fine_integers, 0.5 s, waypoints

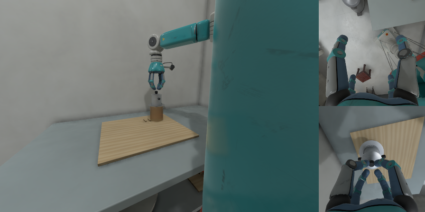R 430 -581 192, 0 1 -100, 0 100 1, 21, tips 0 -17 123, 16 0 123, 0 17 123, -17 0 123. L 410 86 306, 0 0 -100, 0 -100 0, 126, tips 0 73 123, 73 0 123, 0 -73 123, -73 0 123. Head -60 14. Camera 124 -81 231, 49 -84 -23, -87 -50 0
42988,-58129,19207,-77,-31411,-100,2065,0,-1675,12274,1641,0,12286,0,1730,12251,-1690,0,12257,41003,8640,30587,-31405,3,-3,12610,0,7273,12312,7279,0,12309,0,-7278,12309,-7280,0,12308,-10482,2356

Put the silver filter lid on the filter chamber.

36995,-53745,24725,-88,-31401,-95,5464,0,-3375,12274,3441,0,12286,0,3430,12251,-3390,0,12257,40984,8655,30593,-31408,-1,1,12610,0,7273,12311,7279,0,12309,0,-7278,12309,-7280,0,12308,-10477,2356
